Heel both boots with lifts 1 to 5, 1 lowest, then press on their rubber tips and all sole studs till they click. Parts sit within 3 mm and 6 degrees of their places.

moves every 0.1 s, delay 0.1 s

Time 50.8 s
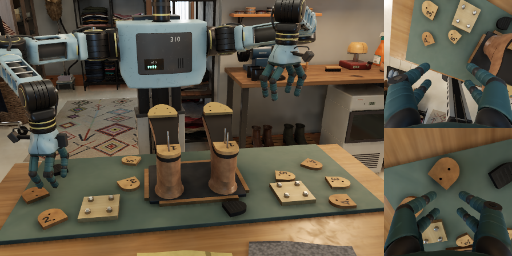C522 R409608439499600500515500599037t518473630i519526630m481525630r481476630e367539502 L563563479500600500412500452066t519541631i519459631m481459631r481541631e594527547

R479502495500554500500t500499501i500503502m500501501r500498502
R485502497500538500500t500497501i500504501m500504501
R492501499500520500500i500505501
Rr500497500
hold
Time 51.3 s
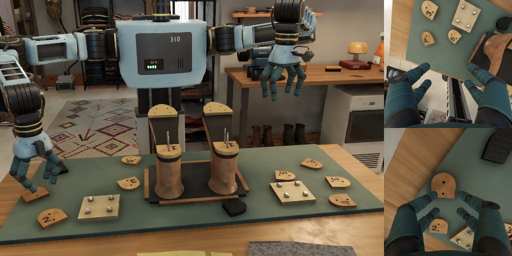C522 R403609437500600501567500574036t518474631i519526631m481526631r481475631e366539503 L563563479500600500412500452066t519541631i519459631m481459631r481541631e594527547

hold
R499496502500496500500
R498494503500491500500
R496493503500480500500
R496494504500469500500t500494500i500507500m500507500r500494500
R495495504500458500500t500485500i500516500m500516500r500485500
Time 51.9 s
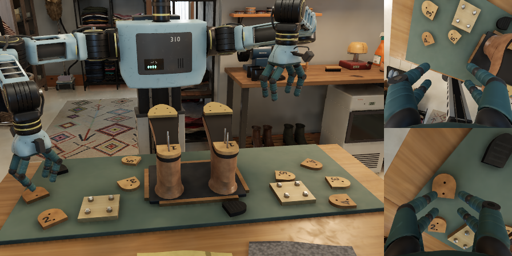C522 R402608438500600501563500578036t518473631i519526631m481526631r481473631e365539504 L563563479500600500412500452066t519541631i519459631m481459631r481541631e594527547

R495496504500451500500
R495497504500447500500i500510500m500510500
R495498504500445500500
R495498504500445500500
R495498504500445500500
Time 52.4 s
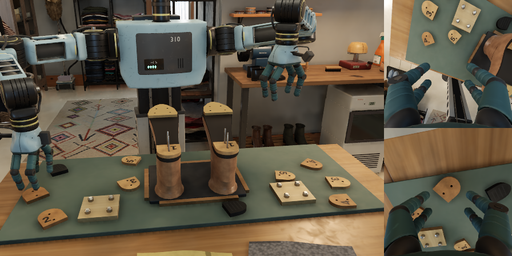C522 R400606439499600501494499600066t518459631i519541631m481541631r481459631e364539505 L563563479500600500412500452066t519541631i519459631m481459631r481541631e594527547

R496499504500445499500e497497503 Le499500498
R496499504500445499500
R496499504500445499500
R495499505500445500500
R495499504499445500500
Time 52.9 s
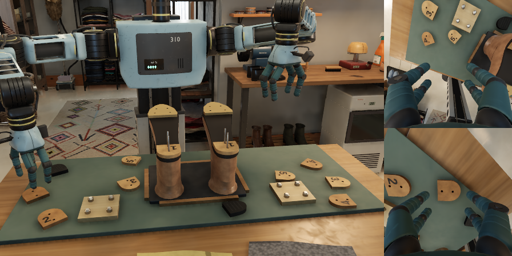C522 R398606440500600500423500563067t518459631i519541631m481542631r481459631e362539507 L563563479500600500412500452066t519541631i519459631m481459631r481541631e594527547

R495500504499445500500
R495500504500445500500
R495501505500445500500
R495501505500448500500
R495502504500453500500
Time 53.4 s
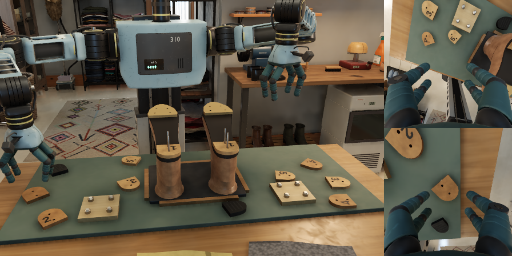C522 R396606442500600500401500486067t518459631i519541631m481542631r481459631e361540509 L563563479500600500412500452066t519541631i519459631m481459631r481541631e594527547

R496502503500462500500
R497502503501471500500e500498499
R497503503500482500500
R497504503500491500500
hold
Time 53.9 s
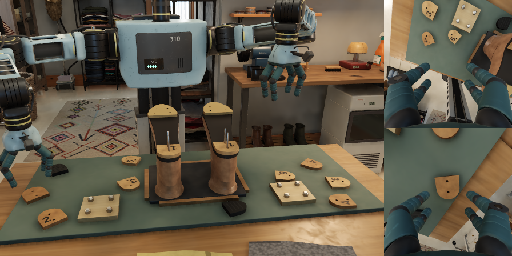C522 R394607443500600500421500439067t518459631i519541631m481542631r481459631e360540510 L563563479500600500412500452066t519541631i519459631m481459631r481541631e594527547

hold
R500500501
hold
hold
R501504501500499500500t500501500i500499500m500499500r500501500
R500510501
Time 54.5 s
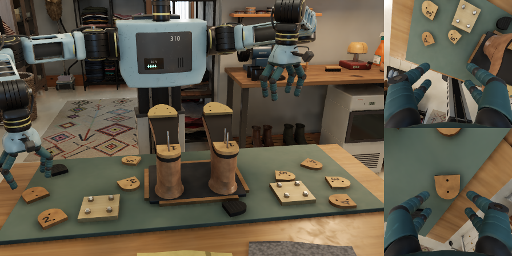C522 R393608443500600500424500435067t518459631i519541631m481542631r481459631e360540511 L563563479500600500412500452066t519541631i519459631m481459631r481541631e594527547

R500518501500498500500
R500522501
R500522501
R500518501t500506500i500494500m500494500r500506500
R500511501t500512500i500488500m500488500r500512500
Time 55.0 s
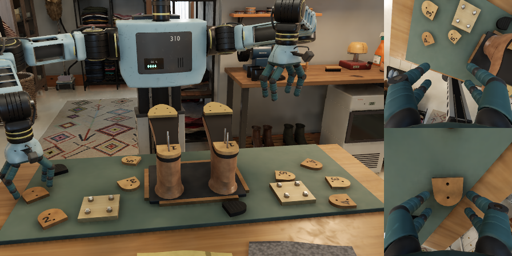C522 R393615443500600500425500433065t518459631i519541631m481541631r481459631e360541510 L563563479500600500412500452066t519541631i519459631m481459631r481541631e594527547

Rt500512500i500488500m500488500r500512500
Rt500512500i500488500m500488500r500512500
Rt500501500i500497500m500499500r500501500
R499503500t500504499i500491499m500496499r500503499
Rt500506499i500489499m500495499r500504499
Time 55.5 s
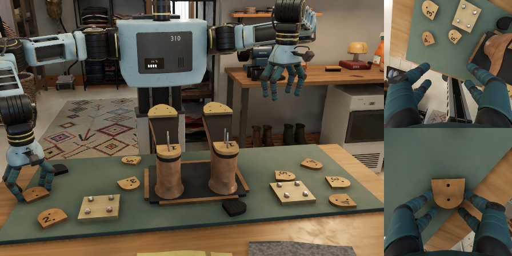C522 R394617443500600500425500433053t518466631i519535631m481528631r481470631e361542509 L564563480500600500412500452066t519541631i519459631m481459631r481541631e594527547

Rt500507499i500490499
Rt500509499i500488499m500494499r500508499
Rt500510499
hold
Rt500510499i500486498m500498499r500503499
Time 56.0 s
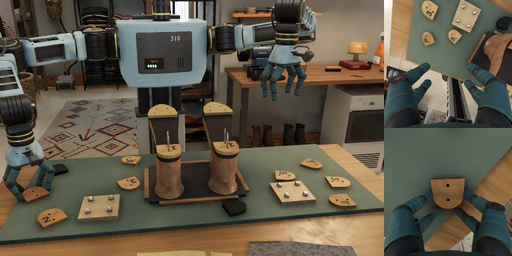C522 R394618443500600500425500433052t518466631i519535631m481521630r481478630e361542509 L564563480500600500412500452066t519541631i519459631m481459631r481541631e594527547

hold
R500499501501503500500
R500495501501508500500
R500493502500518500500
R500492504500528500500
R501494505500536500500
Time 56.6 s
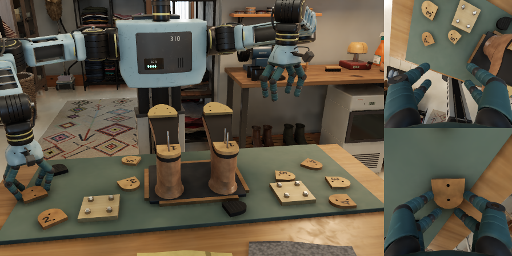C522 R394617443500600500418500443051t518467631i519535631m481520629r481480629e361542510 L563563479500600500412500452066t519541631i519459631m481459631r481541631e594527547

R502496504500540500500
R503498503500541500500
R503499501500542500500
R503499501500542500500e502498496
R503499500500542500500
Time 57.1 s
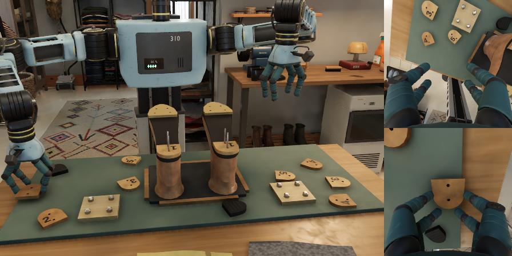C522 R394615444501600500400501500051t518467631i519535631m481520629r481480629e360542510 L563563479500600500412500452066t519541631i519459631m481459631r481541631e594527547

R503499499500542500500
R502499498500542501500
R502499497500542501500
R501499496500542500500
R501499495499542500500
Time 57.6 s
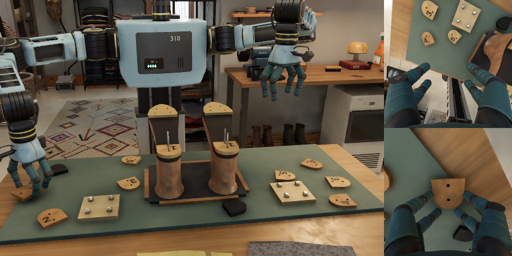C522 R395615443500600500419500559051t518467631i519535631m481520629r481480629e361541509 L563563479500600500412500452066t519541631i519459631m481459631r481541631e594527547

R500500494500542500500
R499501494500541500500e505498492
R499501494500539500500
R498501495499533500500
R498501496500526500500
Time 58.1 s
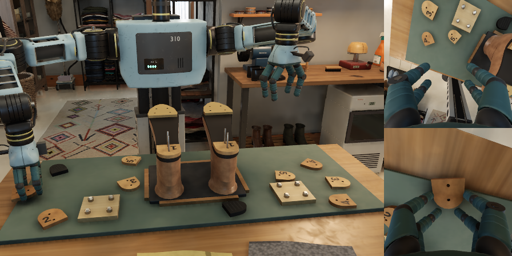C522 R395616440500600500467500594051t518467631i519535631m481520629r481480629e362541507 L563563479500600500412500452066t519541631i519459631m481459631r481541631e594527547

R498502498500517500500
R499503499500509501500
R500503500500504501500
R501503501t500507499i500489499
Rt500502500i500496500
